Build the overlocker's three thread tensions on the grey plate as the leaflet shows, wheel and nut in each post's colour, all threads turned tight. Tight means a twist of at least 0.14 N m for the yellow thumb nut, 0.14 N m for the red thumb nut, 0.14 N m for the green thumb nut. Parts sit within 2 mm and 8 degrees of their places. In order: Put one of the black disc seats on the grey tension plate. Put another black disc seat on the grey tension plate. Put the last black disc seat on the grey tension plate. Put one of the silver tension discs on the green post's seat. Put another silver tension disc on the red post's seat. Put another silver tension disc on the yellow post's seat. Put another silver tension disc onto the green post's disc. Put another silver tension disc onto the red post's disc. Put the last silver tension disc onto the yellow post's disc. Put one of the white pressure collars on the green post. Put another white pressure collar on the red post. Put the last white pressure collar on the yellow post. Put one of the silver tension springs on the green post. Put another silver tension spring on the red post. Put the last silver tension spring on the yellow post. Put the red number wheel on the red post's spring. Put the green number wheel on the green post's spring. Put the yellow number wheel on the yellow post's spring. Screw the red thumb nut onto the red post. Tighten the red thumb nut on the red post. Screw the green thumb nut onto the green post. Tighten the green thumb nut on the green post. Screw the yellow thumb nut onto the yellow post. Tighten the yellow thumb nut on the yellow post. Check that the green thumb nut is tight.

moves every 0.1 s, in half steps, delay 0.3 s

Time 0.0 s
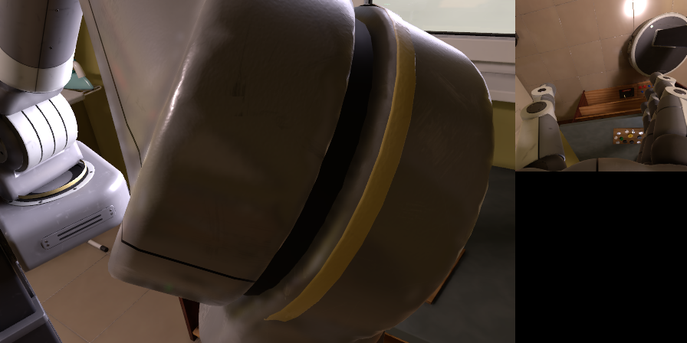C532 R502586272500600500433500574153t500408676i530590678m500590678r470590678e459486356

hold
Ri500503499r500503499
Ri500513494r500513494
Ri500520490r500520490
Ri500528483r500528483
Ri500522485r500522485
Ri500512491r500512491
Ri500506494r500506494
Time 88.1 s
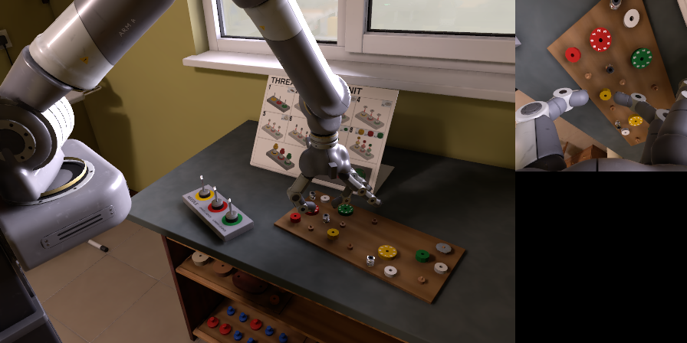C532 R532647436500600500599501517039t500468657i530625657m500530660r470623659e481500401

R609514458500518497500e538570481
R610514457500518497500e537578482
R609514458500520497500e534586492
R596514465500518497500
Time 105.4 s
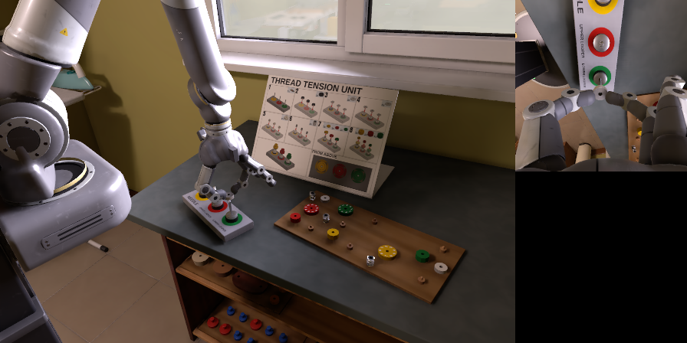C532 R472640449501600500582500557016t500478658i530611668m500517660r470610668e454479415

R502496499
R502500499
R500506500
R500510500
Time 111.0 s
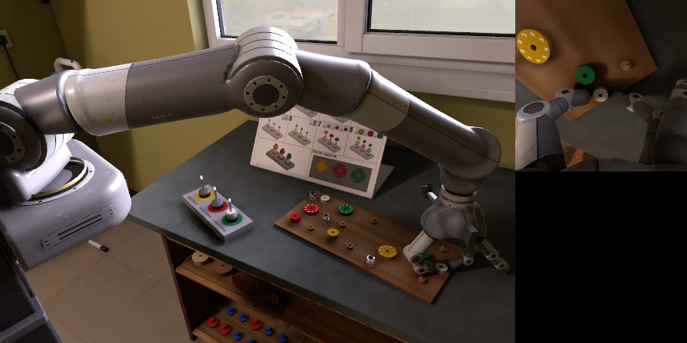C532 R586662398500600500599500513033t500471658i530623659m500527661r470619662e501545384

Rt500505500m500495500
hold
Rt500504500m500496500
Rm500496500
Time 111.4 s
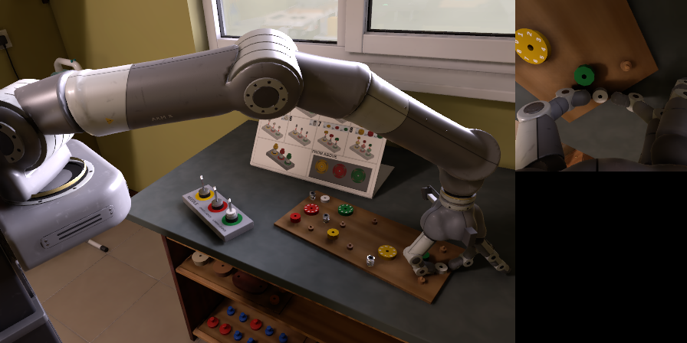C532 R586663398500600500599500513030t500472658i530622659m500525660r470619662e501546384

Rt500503500m500496500
Rt500499500i500502498m500499500r500505496
Ri500499501m500498499r500502498
Rt500501499i500497502m500497499r500499500
Ri500497502r500498502
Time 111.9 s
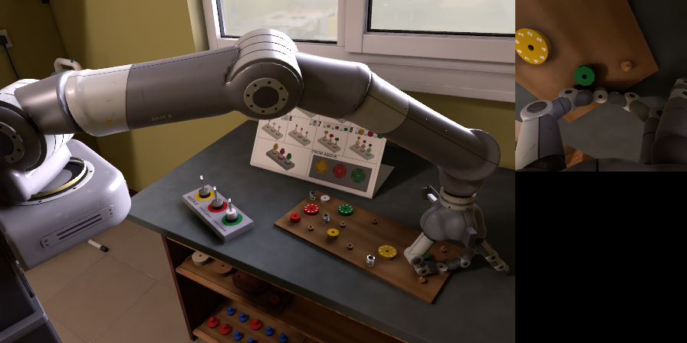C532 R586663398500600500599500513022t500476658i530622659m500520660r470619662e501546384

R498504501i500497502
Ri500494504r500502499
Ri500493505
hold
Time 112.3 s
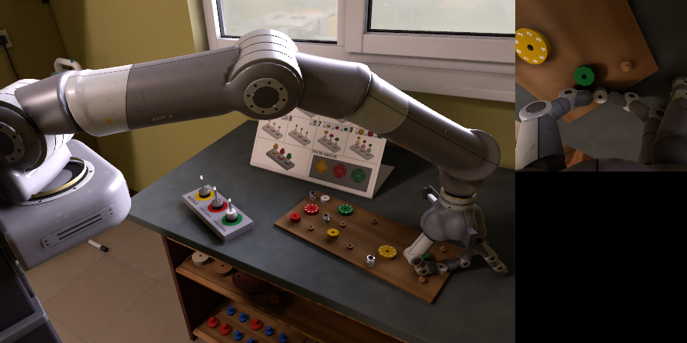C532 R586663398500600500599500513022t500475657i530618662m500520659r470615665e501546384

R500502500r500499500
R500498500
R498490501i500499501r500497502
R496480501r500495503
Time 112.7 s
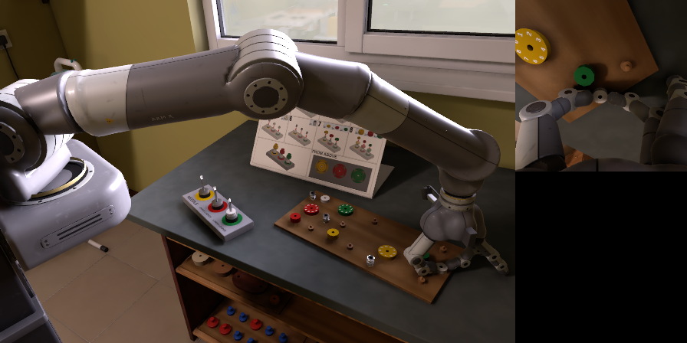C532 R586663398500600500599500513021t500475657i530612667m500520659r470617664e501546384

R485462506500498500500
R469452516500496500500
R443460531500492500500
R417478543500490500500
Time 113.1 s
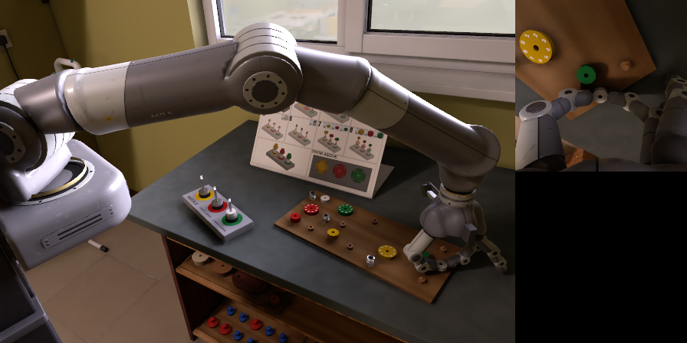C532 R585660398500600500599500513021t500475657i530611668m500520660r470612666e500543384

R403486551500490500500
R397486553498490501500e467424510
R392486556500488503500
R391486558500488503500
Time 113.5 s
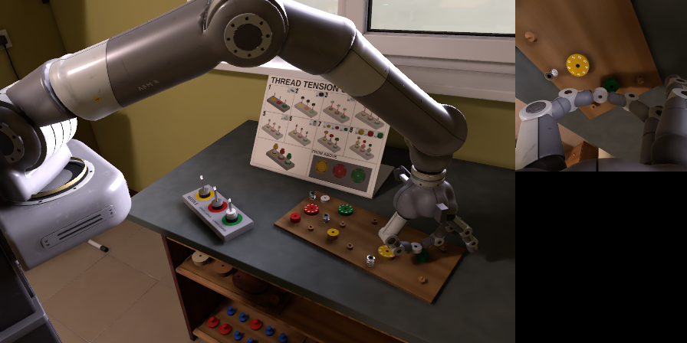C532 R571653406501600500598499519021t500475657i530611668m500520660r470610668e496526384

R392486556500490503500
R394488555500490503500
R394488555501488502500
R392488556501488502500
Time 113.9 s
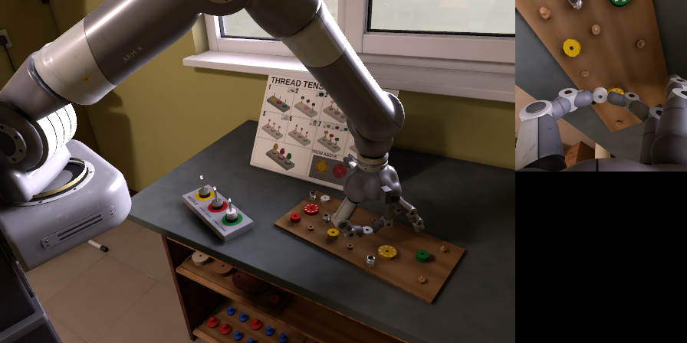C532 R548649418501600500596499528021t500475657i530611668m500520660r470610668e488509387

R392486556500488503500
R394486555500488503500e464462535
R394488555501488502500e462466536
R393488554501490502500e459468541
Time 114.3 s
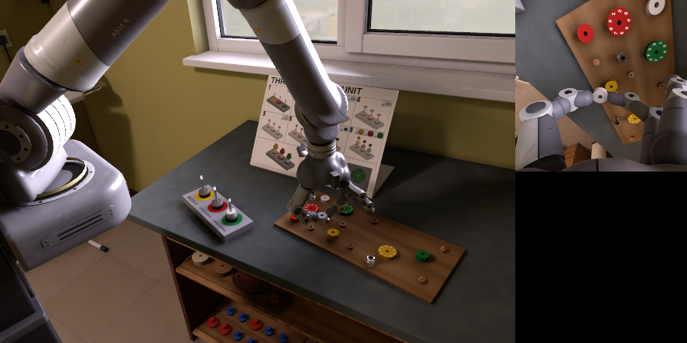C532 R525647431501600500593499536021t500475657i530611668m500520660r470610668e480498395

R392486556498490501500e457470543
R394486555498488501500e455474544
R394488555500488503500
R394488555501490502500
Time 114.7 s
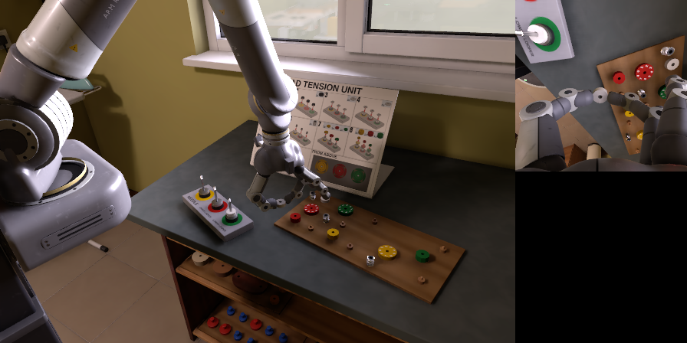C532 R501644443501600500590499544021t500475657i530611668m500520660r470610668e471489405

R397488556501488502500
R398488554501488502500
R415492544500490500500
R437500530498494501500
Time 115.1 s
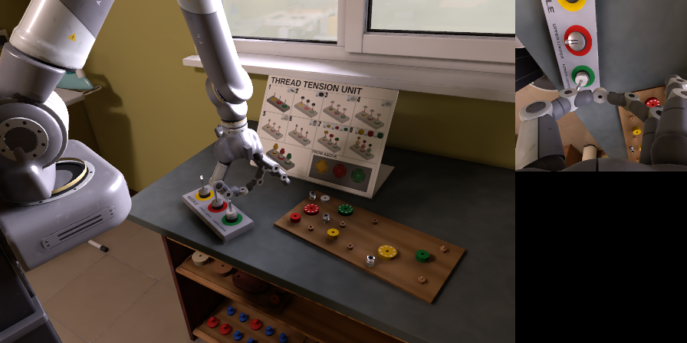C532 R478641456501600500586499551021t500475657i530611668m500520660r470610668e460483415

R465504517500496503500
hold
R500500500
hold
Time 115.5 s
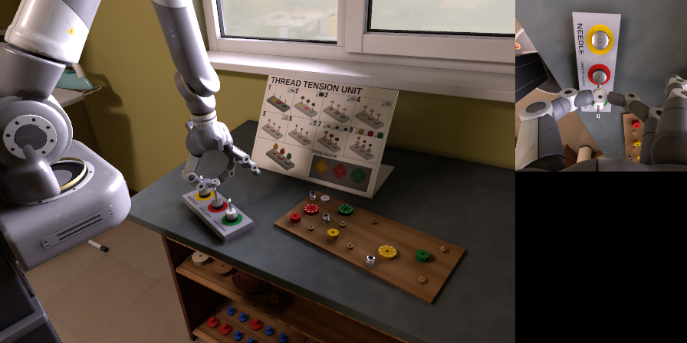C532 R461640464501600500582500557021t500475657i530611668m500520660r470610668e450481424

hold
R500504500
R500506500
R501508502
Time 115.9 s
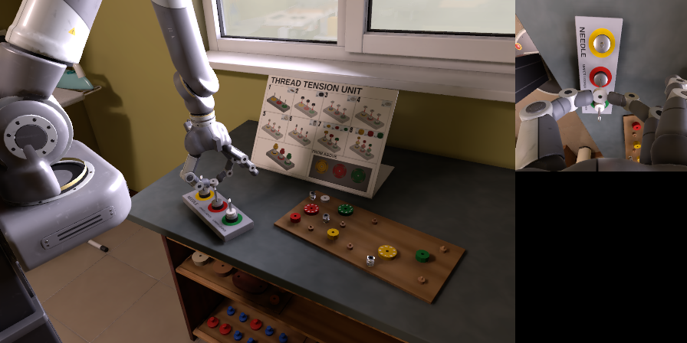C532 R461640465500600500582500557021t500475657i530611668m500520660r470610668e450481425

R501508502
R500510500
R502512499
R502524499
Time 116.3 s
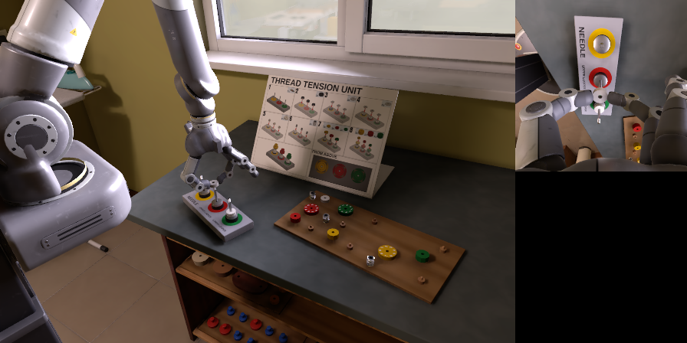C532 R461641465500600500582500557021t500475657i530611668m500520660r470610668e451482426

R500540500
R500546500
R500542500t500501500m500497499
R500528500m500499499
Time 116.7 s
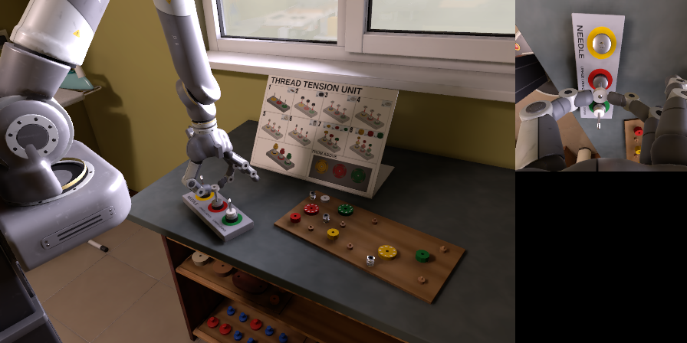C532 R461646465500600500582500557021t500475657i530611668m500520660r470610668e452484428

R500512500t500499500m500501500
Rt500498500m500502500
Rt500497500m500503500
Rt500496500m500504500
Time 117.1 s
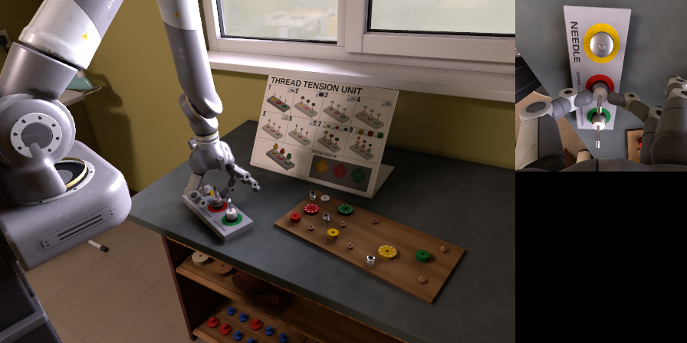C532 R461654465500600500582500557022t500475658i530611668m500520660r470610668e454490436

Rt500498500i500504497m500504500r500504497
Ri500509494m500503500r500509494
R500496500i500511492r500510493
R500492500i500509493m500502500r500509494
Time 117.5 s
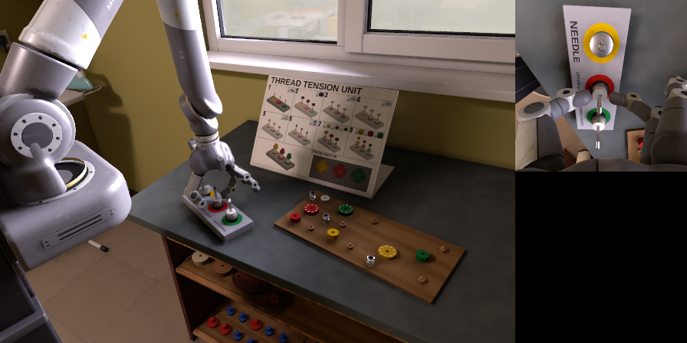C532 R461654465500600500582500557028t500472658i530611668m500523660r470610668e454490436

R499474498i500506495r500506495
R500450500
R516428501500512500500i500502498r500502498e492456433
R536416501500530500500e491456424
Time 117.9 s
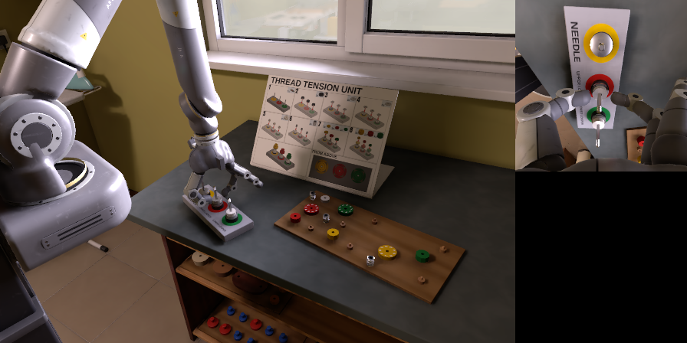C532 R461652465500600500582500557031t500471657i530622660m500526660r470621660e454489436

R568446504500552500500r500501499e507480452
R599496505500570500500i500503497
R617530509500580503500
R620536507500582500500
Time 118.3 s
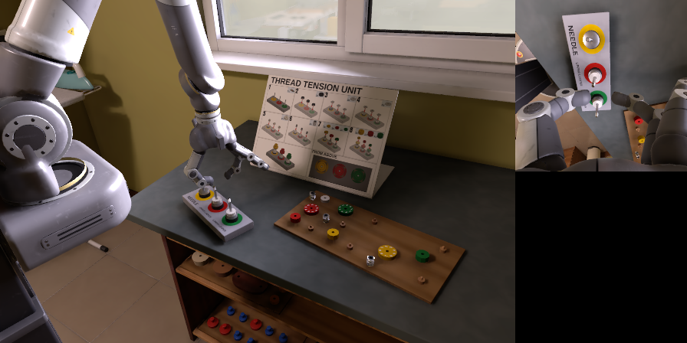C532 R466637465501600500590499544032t500471658i530622659m500527660r470624657e451480423

R618534504500582500500
R618532506500582497500
R620534507500580497500
R618534506500580497500
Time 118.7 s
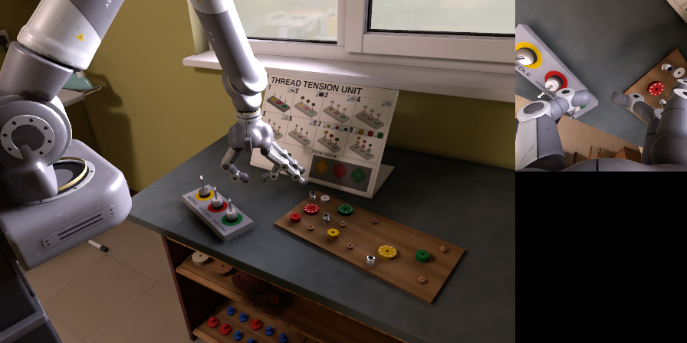C532 R491642466499600500599501485032t500471658i530622659m500527660r470624657e460487424

R616532505500582497500e543562520
R612530506500580497500
R591530504500568497500
R561530504500550497500
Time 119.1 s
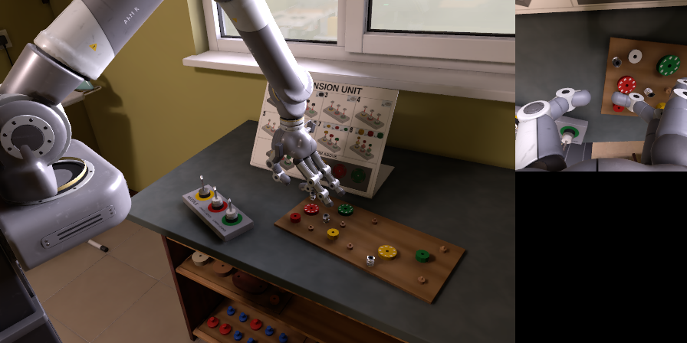C532 R517650467499600500571500430032t500471658i530622659m500527660r470624657e470500429

R531520501500528497500
R510508500502510499500
hold
hold
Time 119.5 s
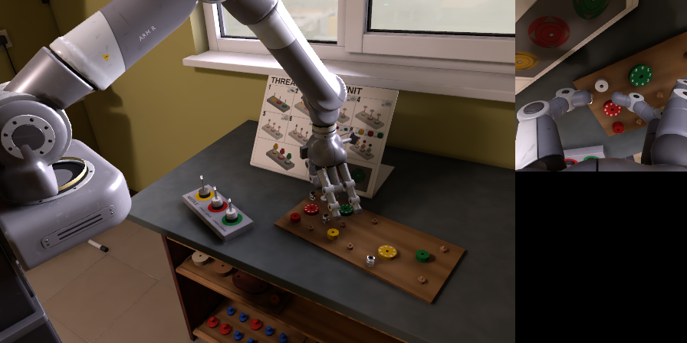C532 R534656468499600499532500405032t500471658i530622659m500527660r470624657e478513433

R498510501
R498520501
R498526501
R500524500
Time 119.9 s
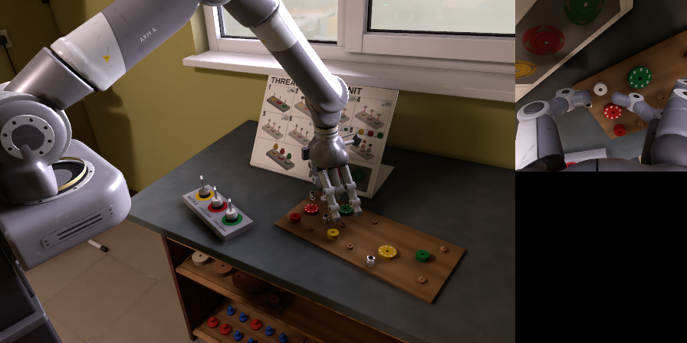C532 R535657468500600500530500405032t500471658i530622659m500527660r470624657e478514434

R499520498
R500512500
hold
R500504500t500499501m500500501
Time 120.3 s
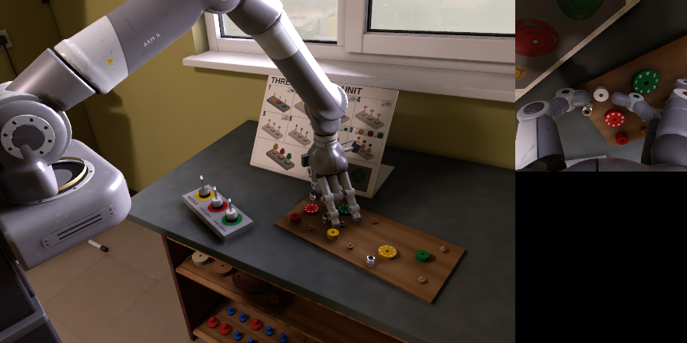C532 R535662468500600500530500405032t500471658i530622659m500527660r470624657e480517435

Rt500504501i500502498m500497501
Rm500496501
hold
Rt500504500m500496500
Rm500495500
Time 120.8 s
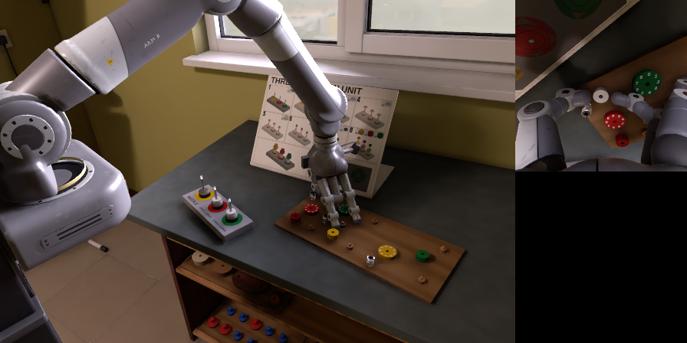C532 R535663468500600500530500405030t500473658i530622659m500525660r470624657e480518435

Rt500503500
Rt500503500m500496500
Rt500499500m500499500r500499501
Rt500500499i500499500m500498499r500495505
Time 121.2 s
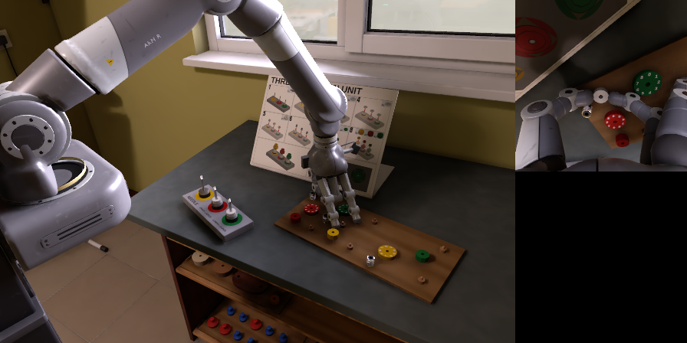C532 R535663468500600500530500405021t500476658i530622660m500521660r470624657e480518435

Rt500501499i500498502m500497499r500493506
R500504500i500497502r500493506
Ri500497502
Ri500497502r500495504
hold
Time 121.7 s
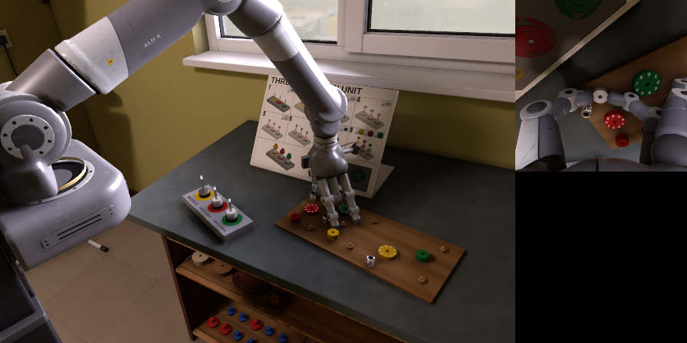C532 R535663468500600500530500405020t500476657i530620661m500519659r470621660e480518435

R500502503
R500498503
R498492501
R498480501503498500500t500502500r500497502
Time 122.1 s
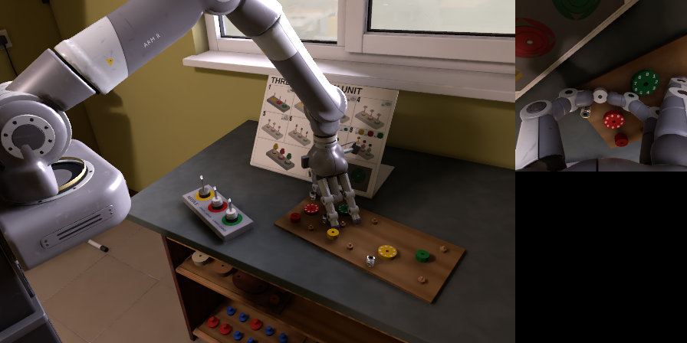C532 R535663467501600499530499405020t500476657i530617663m500519659r470618662e479518436

R498458501501492502500
R497436500501482502500i500504497r500497502
R488412501501472502500
R472400503501464502500r500497502e466428465
